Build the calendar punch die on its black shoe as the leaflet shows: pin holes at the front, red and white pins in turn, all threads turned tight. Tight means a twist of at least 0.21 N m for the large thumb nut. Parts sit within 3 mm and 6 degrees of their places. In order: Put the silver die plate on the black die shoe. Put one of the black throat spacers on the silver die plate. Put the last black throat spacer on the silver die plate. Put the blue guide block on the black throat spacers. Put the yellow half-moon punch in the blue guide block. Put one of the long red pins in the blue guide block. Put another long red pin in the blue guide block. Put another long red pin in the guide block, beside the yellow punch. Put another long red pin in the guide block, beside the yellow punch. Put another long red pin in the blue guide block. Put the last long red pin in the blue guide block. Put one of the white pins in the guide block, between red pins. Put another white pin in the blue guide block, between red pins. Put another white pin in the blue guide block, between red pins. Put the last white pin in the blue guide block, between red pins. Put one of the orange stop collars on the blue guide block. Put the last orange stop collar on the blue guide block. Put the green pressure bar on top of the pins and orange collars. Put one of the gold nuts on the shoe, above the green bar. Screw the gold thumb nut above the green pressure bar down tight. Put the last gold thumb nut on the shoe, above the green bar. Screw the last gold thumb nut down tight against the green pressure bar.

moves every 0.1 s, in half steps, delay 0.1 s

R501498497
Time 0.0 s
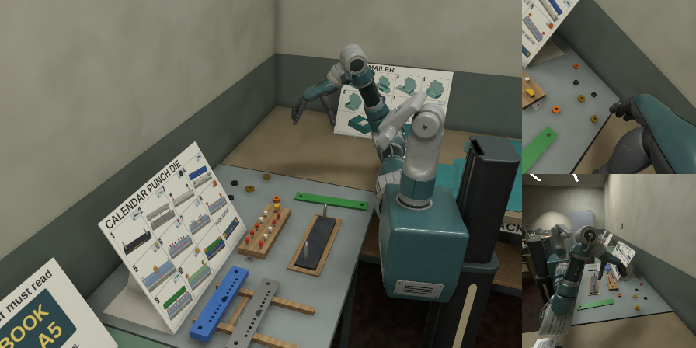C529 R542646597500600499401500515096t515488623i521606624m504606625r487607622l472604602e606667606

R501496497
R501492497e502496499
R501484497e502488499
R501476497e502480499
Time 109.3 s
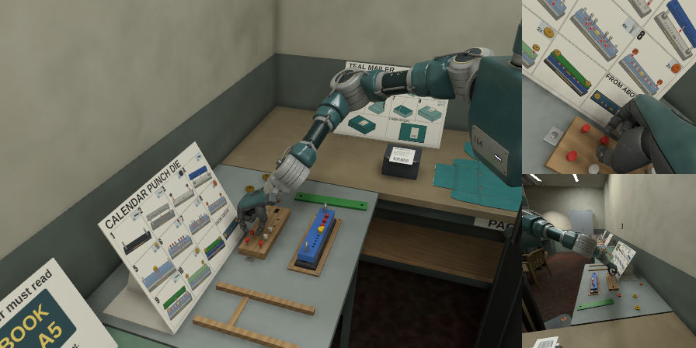C529 R494696521500600500407500536006t515531624i516561626m507544575r490540566l478539559e565612571

R503500501t500505500i501493500
R502500499t500505500i501493500
Rt500502500i500496499
R504496498t501506498i501492497m500500498r500500499l501500499
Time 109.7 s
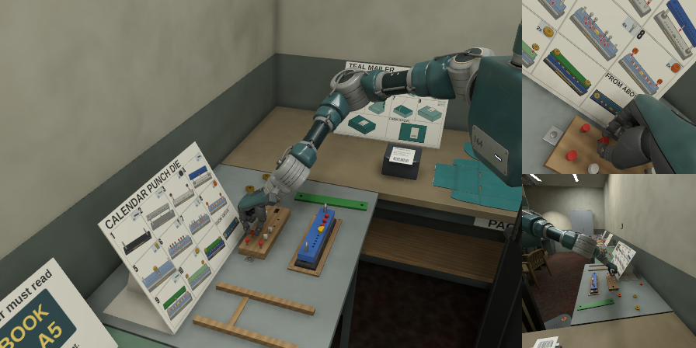C529 R494696522500600500407500536001t515534625i516557627m507544575r490540566l478539559e565612571

R504476498t501510496i502489495m500500497r500500497l501500497
R505452497t501512495i502488495m500500497
R520436495t501513496i502487496m500500497r500500497l501500497
R542438495m500500497r500500497
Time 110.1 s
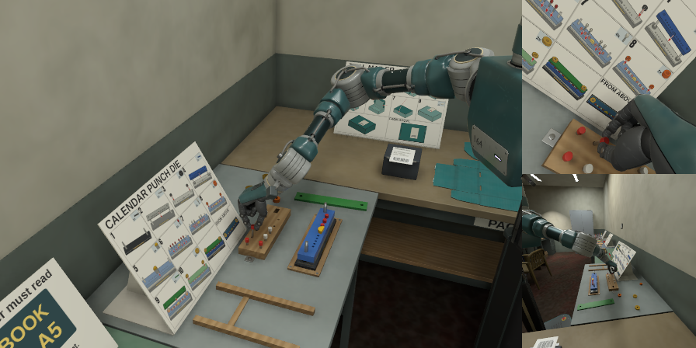C529 R495688521500600500407500536000t515535624i516556626m507544571r490540563l479539556e566608574

R573460489m500500497l500500498e524478531
R599484485m500500497r500500497l500500498e529490528
R611498482e533500526
R613500481i502487495m500500497r500501497l500501498e531504523
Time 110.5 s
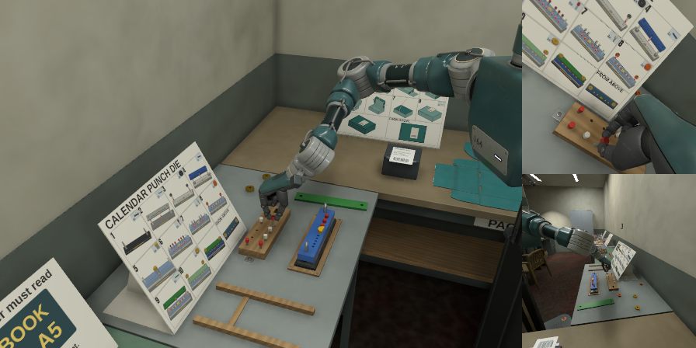C529 R513683519499600500407500536000t515535624i516556626m507544567r490540559l479539554e572606580

R611500482e528504520
R608502483m500500497l500501498
R587506487t502512496r499501499l500501499
R561512488
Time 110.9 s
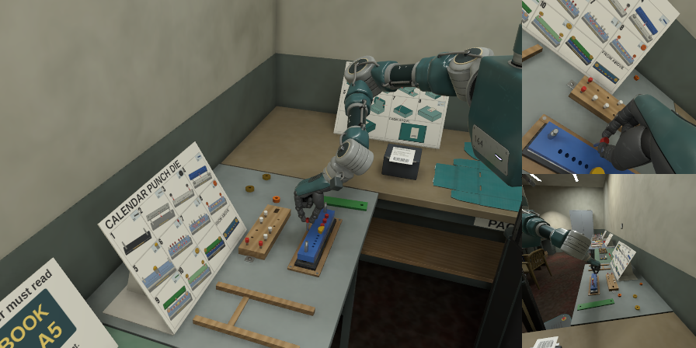C529 R535683516499600500407500536000t515535624i516556626m507544564r490541557l479541552e577608583

R532510493m500501498r500501499l500501499
hold
hold
Rr499502499
hold
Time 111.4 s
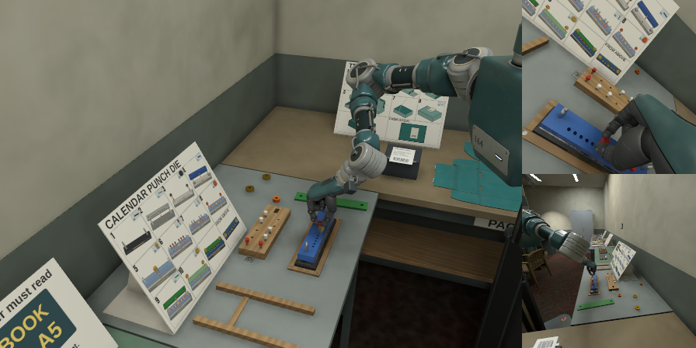C529 R539685515500600500407500536000t515535624i516556626m507545562r490543556l478542551e578609583

R499500498
R496500497
R496504497
R501508497
R504512498
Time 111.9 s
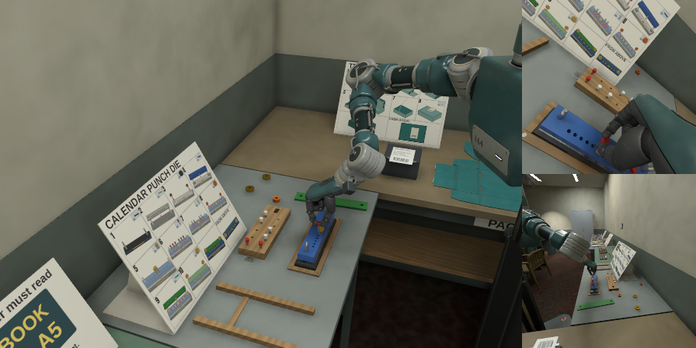C529 R538686515500600500407500536000t515535624i516556626m507545562r489543556l478542551e578610583

R504512498
R501510497
R503510496
R504512498
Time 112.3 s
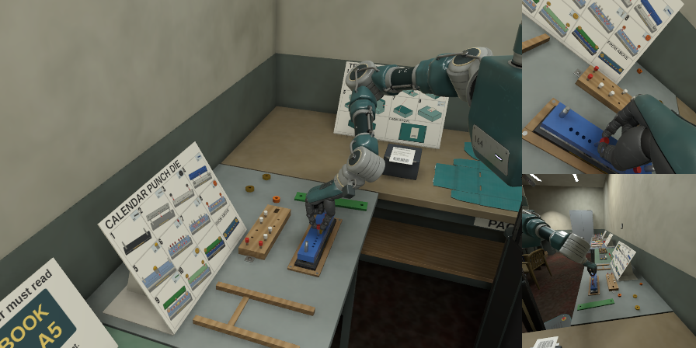C529 R538688515500600500407500536000t515535624i516556626m507545562r489543556l478542551e578611582

R504512498
R502510499
R501510497
R503510496
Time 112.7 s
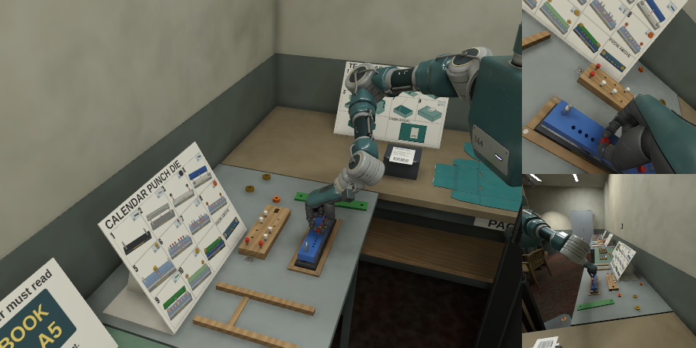C529 R538691515500600500407500536000t515535624i516556626m507545562r489543556l478542551e578612581

R504510498t503512496
R504510498
hold
hold
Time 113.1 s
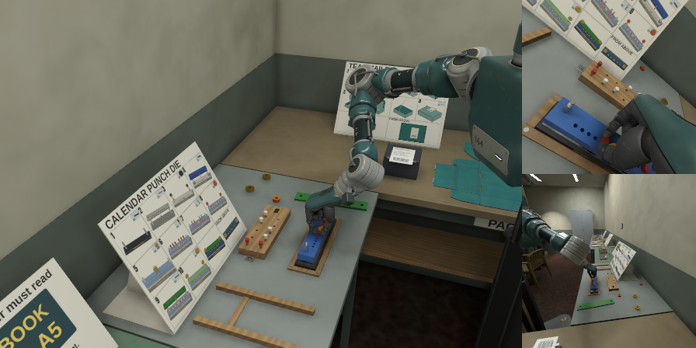C529 R538693515500600500407500536001t516535624i516555626m507545562r489543556l478542551e578613581

hold
hold
hold
hold
hold
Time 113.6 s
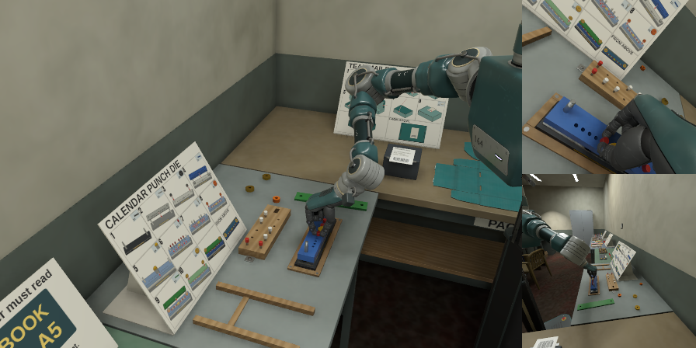C529 R538693515500600500407500536001t516535624i516556626m507545562r489543556l478542551e578613581

hold
R501498497t501508498i501492497
Rt500502500i500498500
R501496497t500499500i500501500
R499494498t500499500i500501500
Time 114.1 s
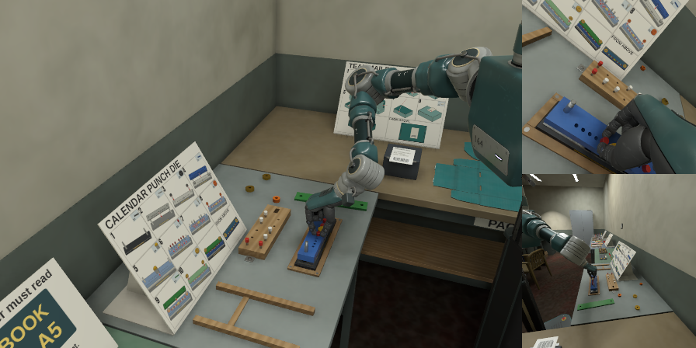C529 R538693515500600500407500536002t515534625i516557627m507545562r489543556l478542551e578613581

R490480498t500498499i500501499
R475468499t501498500i500502500
R444476498t500494500i499508500m500500502r500499502l500499501
R416492496t500496500i499507500m500499507r501496504l501498505
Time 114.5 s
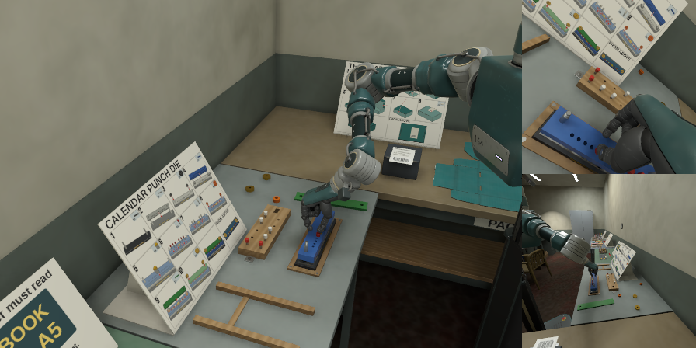C529 R532688515500600500407500536007t516530624i516560626m507545563r490543556l478542551e576611581

R400500495t499499500m500499505r500499505l500499504e466494476
R395500495m500499507r500499503l501498504e462494472
R395502495m499500505r500501504l501499504e463498469
R397502494m499500505l501499504e463502465
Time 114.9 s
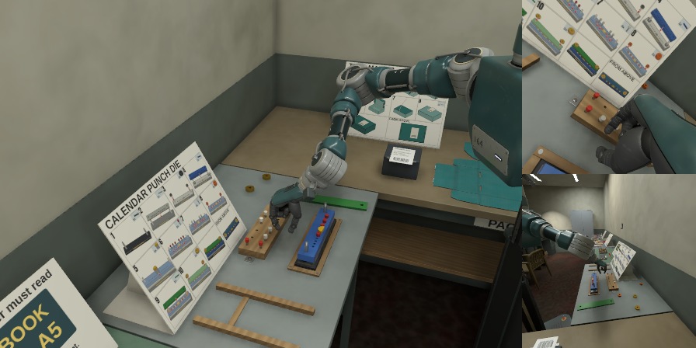C529 R510689514501600500407501536010t515529624i515565626m507544571r490541562l479539556e568611575

R400506495r500501503e463504460
R409514495m500500502r500500502e466508458
R440530496l500500501e477514467
R474540497r500499501
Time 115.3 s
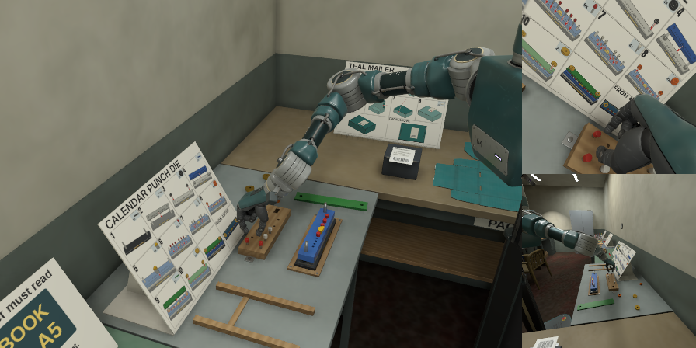C529 R491692513501600500407501536010t515529624i515565626m506544574r490541565l479539559e561612566

R496528500r500499501
R503510501
hold
hold
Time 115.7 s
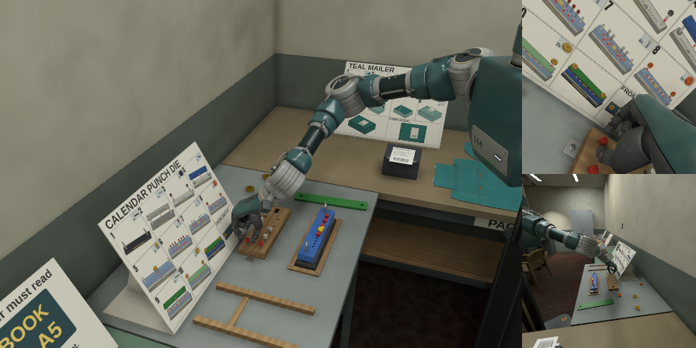C529 R490696513500600500407500536010t515529624i515565626m506544574r490540566l479539560e561614565

R503500496t500503500i500495500
Rt500505500i501493500
R503500496t500505500i501493500
Rt500505500i501493500
Rt500504500i501493500
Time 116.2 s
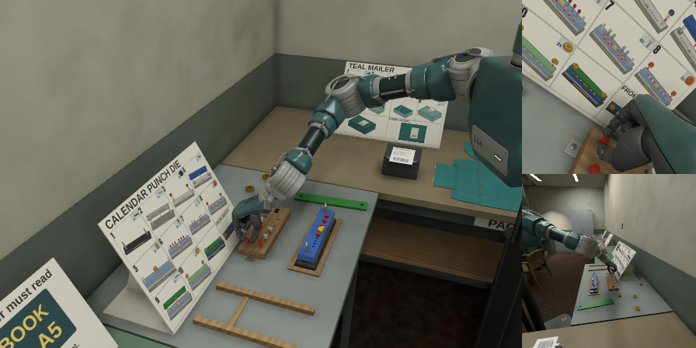C529 R490696513500600500407500536002t515534625i516558626m506544574r490540566l479539560e561614565

R504496498t500502499i500495498
R504476498t501507497i501492496m500500498r500500499l500501499
R506452499t501512496i502489495m500500497r500500497l501500497
R521436497i502489496m500500497l501500497
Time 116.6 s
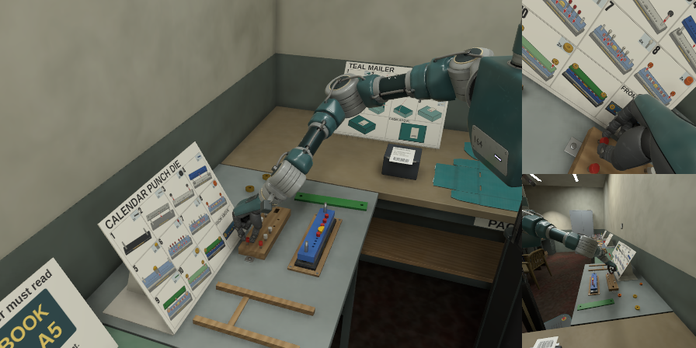C529 R490693513500600500407500536001t515534624i516556625m506544573r490540565l479539559e561612566

R542438495m500500497r500500497l501500497
R574458493m500500497r500500497l501500497e522482532
R600484491m500500497e527488533
R615498489m500500497r500500497l500500498
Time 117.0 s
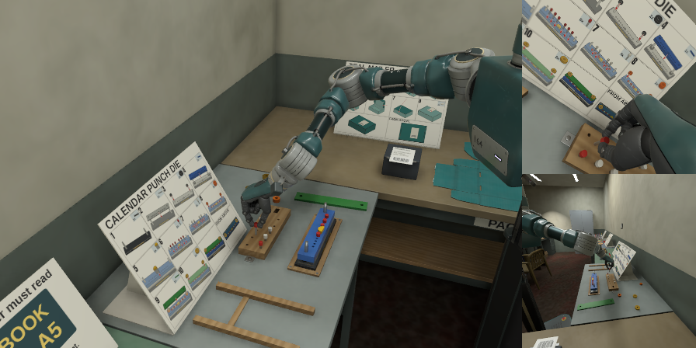C529 R501683512499600500407500536000t515535624i516556626m506544569r490540561l479539555e566608573

R616500488
R615500489t502511497m500500497r500501497l500501498
R610502489e524508517
R589508490m500500497
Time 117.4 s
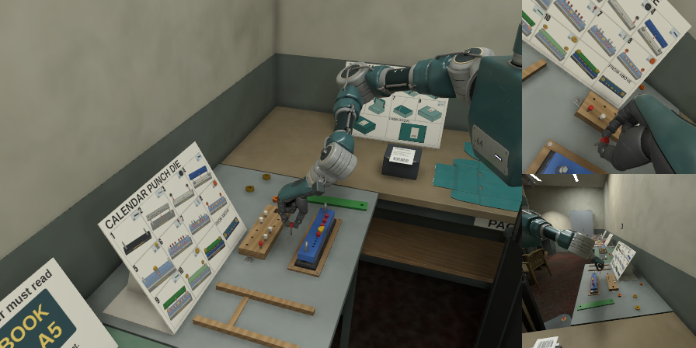C529 R525683510499600500407500536000t515535624i516556626m506544566r490541558l479540553e572610578

R563512492r499501499l500501499
R533510495
Rm500501498r500501499
hold
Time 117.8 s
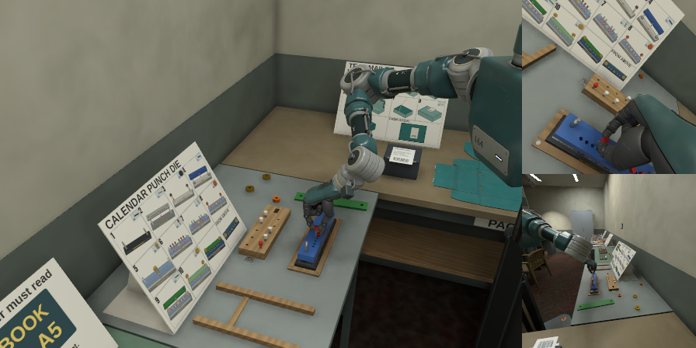C529 R536684509500600500407500536000t515535624i516556626m506544564r490542557l479541552e573612578

Rr500501499l500501499
hold
R501500497
R501504497
R503508496
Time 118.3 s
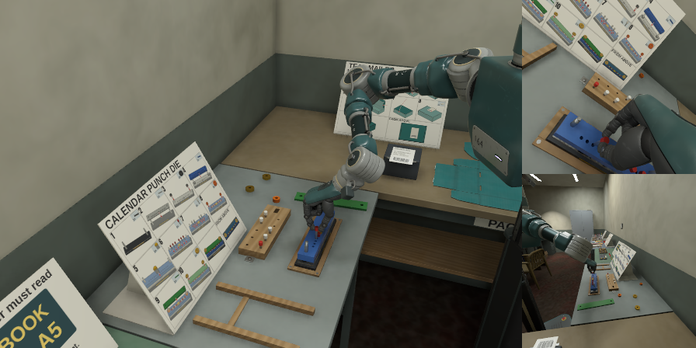C529 R536685509500600500407500536001t515535624i516556626m506545562r490542556l478542551e573613578

R504510498
R502510499
R501510497
R503510496
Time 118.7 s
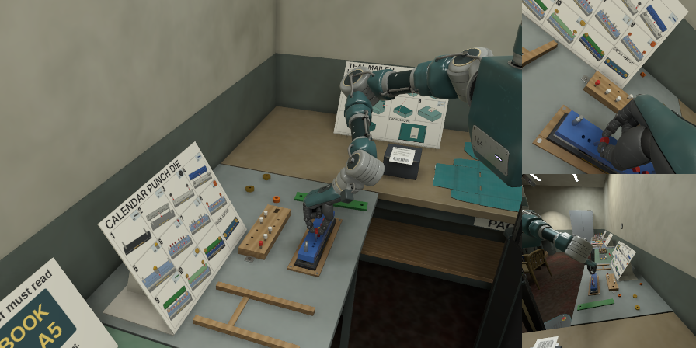C529 R536687509500600500407500536001t515535624i516556626m506545562r490542556l478542551e573614578

R504512498
R502512499
R501510497
R501510497
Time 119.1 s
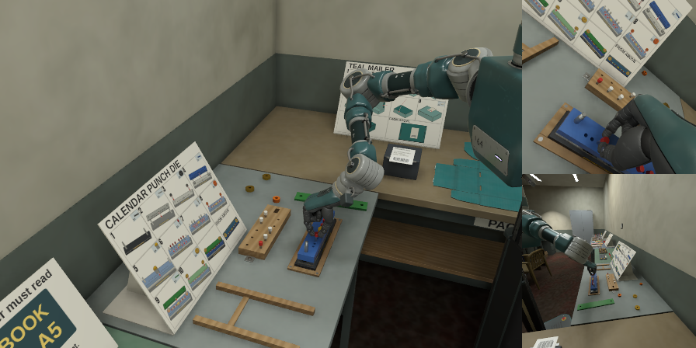C529 R536690509500600500407500536001t515535624i516556626m506545562r490542556l478542551e573615577

R502510499
R502510499
R502510499
R502508499
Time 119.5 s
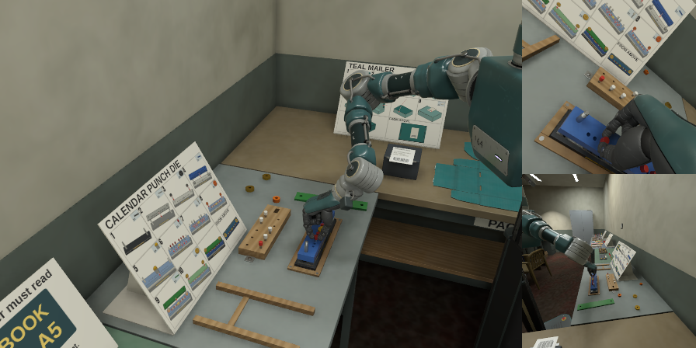C529 R536692509500600500407500536001t515535624i516556626m506545562r490542556l478542551e574616577

R502504499
hold
hold
R501498497t502509497i501491497
Rt501503499i501497499
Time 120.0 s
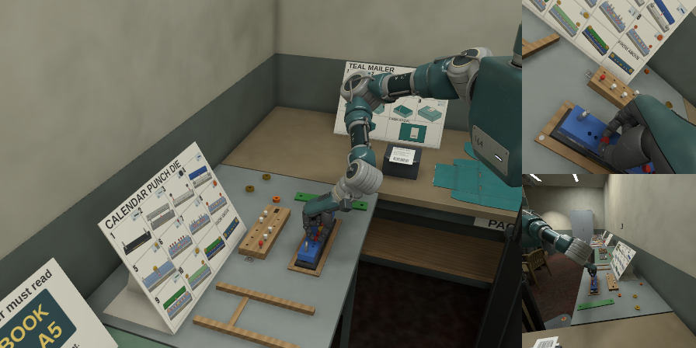C529 R536693509500600500407500536001t515535624i516556626m506545562r490542556l478542551e574616577

R501496497t500499500i500501500
R499494498t500499500i500501500
R491480500t500498500i500501500
R478468500t500498500i500502500e494478505
